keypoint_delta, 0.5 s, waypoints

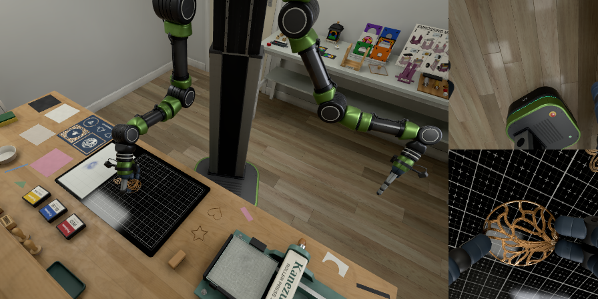R -348 861 620, 0 100 0, 7 0 100, 54, tips 0 -36 132, 12 34 134, -12 35 134. L 724 811 631, 1 100 -1, -75 0 -66, 126, tips 0 75 145, 12 -74 147, -12 -74 147. Base. Camera 898, 3 71 70, 100 -4 0

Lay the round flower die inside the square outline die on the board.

R386471643435474469448503434t500509498i500494498m500494499 L500500500 B500500500
